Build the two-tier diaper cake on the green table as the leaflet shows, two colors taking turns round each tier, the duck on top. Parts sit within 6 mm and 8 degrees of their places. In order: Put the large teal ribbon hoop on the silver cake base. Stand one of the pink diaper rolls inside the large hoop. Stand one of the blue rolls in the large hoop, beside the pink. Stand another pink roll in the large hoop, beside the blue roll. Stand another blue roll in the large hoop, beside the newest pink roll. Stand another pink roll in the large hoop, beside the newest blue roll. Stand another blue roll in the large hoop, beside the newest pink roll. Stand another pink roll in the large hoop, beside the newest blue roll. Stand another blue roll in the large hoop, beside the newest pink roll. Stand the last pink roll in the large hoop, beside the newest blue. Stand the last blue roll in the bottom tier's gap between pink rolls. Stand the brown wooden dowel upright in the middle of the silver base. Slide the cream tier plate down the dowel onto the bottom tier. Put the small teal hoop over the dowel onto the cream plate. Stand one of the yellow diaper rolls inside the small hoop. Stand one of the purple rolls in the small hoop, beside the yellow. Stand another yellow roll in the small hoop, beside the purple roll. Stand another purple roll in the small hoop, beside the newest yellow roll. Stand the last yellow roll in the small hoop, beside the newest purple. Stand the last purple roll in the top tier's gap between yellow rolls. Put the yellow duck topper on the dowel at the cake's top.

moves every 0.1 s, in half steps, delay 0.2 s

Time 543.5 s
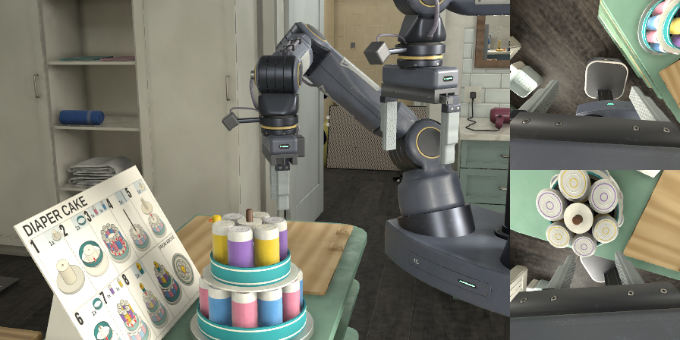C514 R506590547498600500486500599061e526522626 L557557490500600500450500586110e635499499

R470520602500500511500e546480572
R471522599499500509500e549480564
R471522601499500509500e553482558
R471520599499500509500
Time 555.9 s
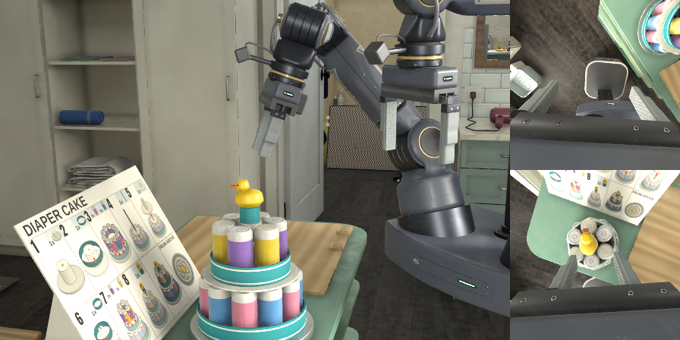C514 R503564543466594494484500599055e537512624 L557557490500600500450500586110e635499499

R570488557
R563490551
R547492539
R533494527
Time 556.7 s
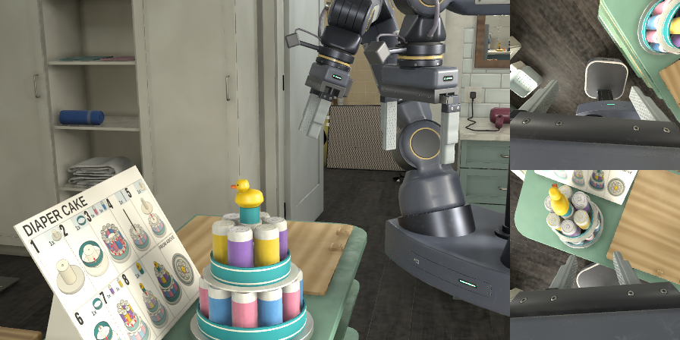C514 R521561559466594494484500599055e562502638 L557557490500600500450500586110e634499499

R503498503
hold
hold
hold
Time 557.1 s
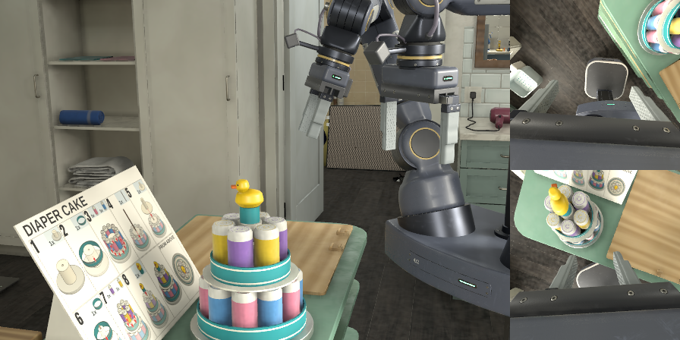C514 R521561559466594494484500599055e563502638 L557557490500600500450500586110e635498499

hold
hold
hold
hold
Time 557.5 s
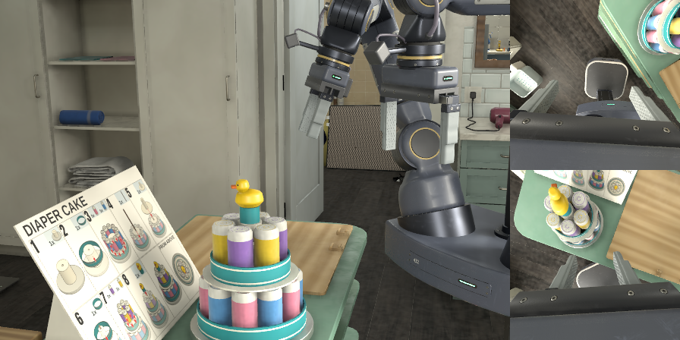C514 R521561559466594494484500599055e563502638 L557557490500600500450500586110e635499499

hold
hold
hold
hold
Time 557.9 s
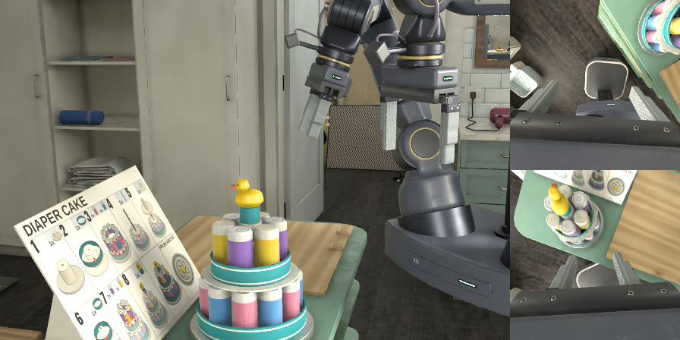C514 R521561559466594494484500599055e563502638 L557557490500600500450500586110e635499499

done
